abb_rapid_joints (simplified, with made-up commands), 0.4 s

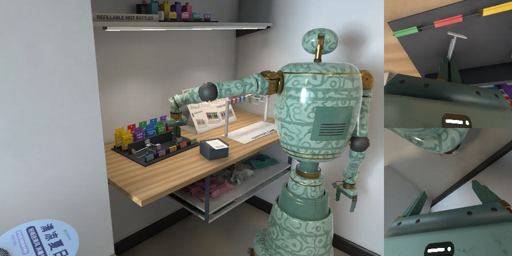R joints -17 -4 23 60 21 -43 60, 87 -311 468, 0 0 -100, 98 18 0, 110. L joints 112 106 -126 78 113 -76 10, 247 698 872, 7 2 -100, -27 96 0, 4. Torso joints 339. Base. Camera -1395 764 1500, 94 -9 -33, -9 -100 1
T_ROB_R: MoveAbsJ [-17.2,-4.2,23.4,60.5,20.9,-43.3,59.9], v10, fine, tool0;
T_ROB_R: g_MoveTo 110.0;
T_ROB_L: MoveAbsJ [111.6,105.8,-125.6,77.8,113.0,-76.1,9.9], v10, fine, tool0;
T_ROB_L: g_MoveTo 3.8;
Set_torso [339.0];
Set_base [0.0,0.0,0.0];

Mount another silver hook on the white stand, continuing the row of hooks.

T_ROB_R: MoveAbsJ [-17.2,-4.2,23.4,60.4,21.0,-43.3,59.9], v10, fine, tool0;
T_ROB_L: MoveAbsJ [110.6,107.0,-121.3,79.6,113.0,-80.0,11.9], v50, fine, tool0;
T_ROB_L: g_MoveTo 0.0;
